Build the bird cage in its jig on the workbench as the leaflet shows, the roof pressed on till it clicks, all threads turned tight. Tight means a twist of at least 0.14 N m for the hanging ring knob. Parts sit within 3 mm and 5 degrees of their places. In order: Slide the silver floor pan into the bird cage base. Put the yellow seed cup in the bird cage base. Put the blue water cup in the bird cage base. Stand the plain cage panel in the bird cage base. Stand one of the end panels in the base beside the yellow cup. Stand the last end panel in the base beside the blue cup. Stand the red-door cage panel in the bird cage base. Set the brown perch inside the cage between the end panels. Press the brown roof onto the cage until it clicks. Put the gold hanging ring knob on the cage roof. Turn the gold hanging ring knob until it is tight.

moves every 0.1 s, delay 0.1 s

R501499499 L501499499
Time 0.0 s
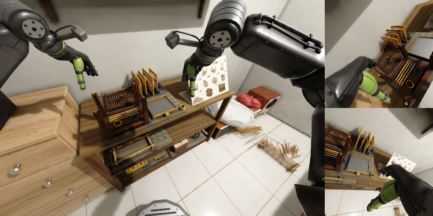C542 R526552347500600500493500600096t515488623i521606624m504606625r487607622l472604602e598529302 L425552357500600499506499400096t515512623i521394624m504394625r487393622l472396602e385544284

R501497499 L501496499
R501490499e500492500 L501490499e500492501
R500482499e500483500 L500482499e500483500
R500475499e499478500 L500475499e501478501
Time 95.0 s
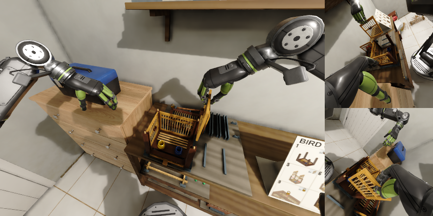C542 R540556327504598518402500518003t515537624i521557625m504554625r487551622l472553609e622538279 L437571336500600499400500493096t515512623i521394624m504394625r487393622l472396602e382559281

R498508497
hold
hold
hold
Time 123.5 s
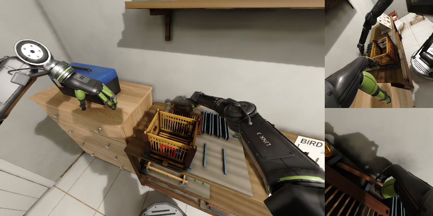C542 R563641410513599502531494595000t516540624i524552626m506553625r491539563l479539556e569567316 L437571335500600499400500493096t515512623i521394624m504394625r487393622l472396602e382559280

R501482496t500502499i499499499m500500499r500501501
R499476495t502507497i498497498m500499498r500501498l500501498
R496470488m500499498r500500497l501500497e515473499
R491468478499500501500t501507498i499496499m500497499r500500497l501500497e521466496
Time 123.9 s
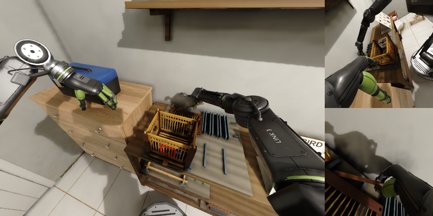C542 R563633409513599503531493595000t515541623i523551625m506552624r490541565l479539558e574561316 L437571335500600499400500493096t515512623i521394624m504394625r487393622l472396602e382559280

R486468469499501502500t500505499r500500497l501500497e523467493
R483469463499501502500r500500497e523469490
R482469461499500502500i499495498r499500497l500500498e520473490
R482469462499500502500t501506498r499500497l500500498e517475489
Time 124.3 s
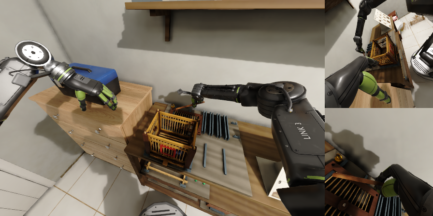C542 R556618394510599502532494595000t515541624i523551625m507551624r490540560l479539554e587543311 L437571335500600499400500493096t515512623i521394624m504394625r487393622l472396602e382559280

R482471462498501503500t501507498l500500498e513478490
R481470462r500501497l500501498e511479490
R481470462498500502500i499496499e508481491
R481470462498500502500l500501499e506480491
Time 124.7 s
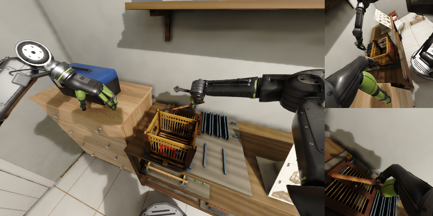C542 R548607380508600501533496594000t515541624i523550625m507551624r490540558l479540552e592536307 L437571336500600499400500493096t515512623i521394624m504394625r487393622l472396602e382559281

R481471462498501502500m499497499r500501499l500501499e504480491
R480470462498500502500i499495498
R479473461498500502500r500502499l500501499
R479478462498500502500
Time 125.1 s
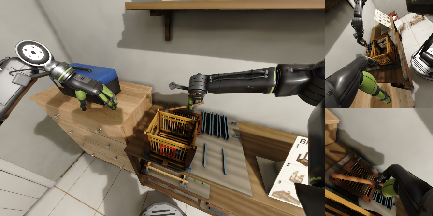C542 R540595363505600500533499594000t515541624i524550625m506550624r490542556l478541551e594527303 L437571336500600499400500493096t515512623i521394624m504394625r487393622l472396602e382559281

R480484462
R480488462499501502500e492488499
R480493464e491488500
R481496465500500502500
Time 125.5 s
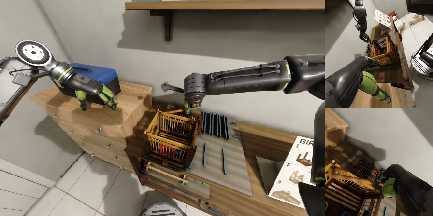C542 R531589348502600499534500594000t515541624i524550625m506550624r490543556l478542551e593521301 L437571336500600499400500493096t515512623i521394624m504394625r487393622l472396602e382559281

R483499467
R484502469500501502500
R488507477
R494512488
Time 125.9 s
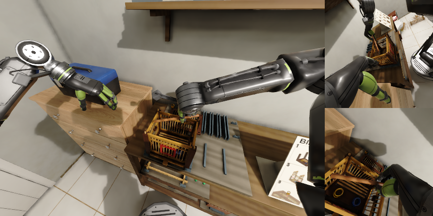C542 R523589334500600500534500594000t515541624i524550625m506550624r490543556l478542551e589518303 L437571336500600499400500493096t515512623i521394624m504394625r487393622l472396602e382559281

R499511496
R501505499
Rt502508498
hold
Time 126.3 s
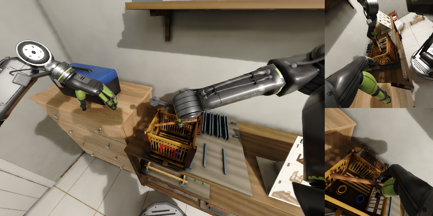C542 R522593333500600499535501594000t515541624i524550625m506550624r490543556l478542551e586520304 L437571336500600499400500493096t515512623i521394624m504394625r487393622l472396602e382559281

hold
R501499499t502508497i498495498
Ri498494498m500497499
hold
